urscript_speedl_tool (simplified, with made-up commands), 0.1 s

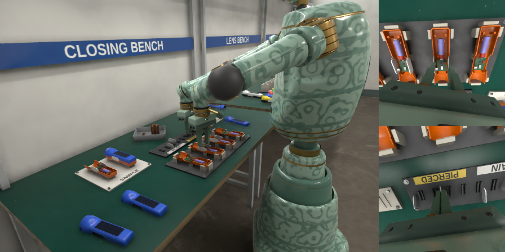R -28 423 1058, 0 100 0, -52 -1 -85, 1. L 38 395 860, 1 100 0, -77 1 -64, 31. Base. Camera 452, -2 35 94, 100 5 0

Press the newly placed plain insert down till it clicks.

right: speedl(in_tool([0.006, 0.007, -0.076, 0.00, 0.00, 0.00]), a=5)
right: rq_move(255)
left: speedl(in_tool([-0.003, 0.004, 0.023, 0.00, 0.00, 0.00]), a=5)
left: rq_move(183)
set_base([0.000, 0.000, 0.00])
